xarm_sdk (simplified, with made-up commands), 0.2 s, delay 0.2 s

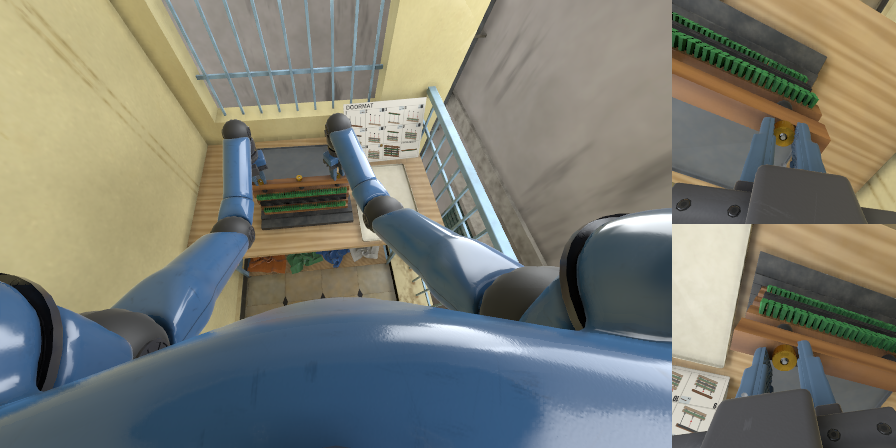R 653 -68 288, 0 0 -100, -48 88 0, 27. L 650 232 292, 0 0 -100, -25 97 0, 19. Base. Camera 93 -6 988, 44 -4 -90, -10 -100 0
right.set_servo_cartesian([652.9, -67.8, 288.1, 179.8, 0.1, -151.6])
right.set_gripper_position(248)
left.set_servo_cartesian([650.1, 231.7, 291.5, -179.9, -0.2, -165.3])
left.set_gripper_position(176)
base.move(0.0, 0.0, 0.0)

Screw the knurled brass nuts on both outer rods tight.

right.set_servo_cartesian([652.4, -67.7, 289.1, 179.8, 0.0, -152.0])
right.set_gripper_position(304)
left.set_servo_cartesian([649.6, 231.8, 292.1, -179.9, -0.2, -165.2])
left.set_gripper_position(312)
base.move(0.1, 0.0, 0.0)
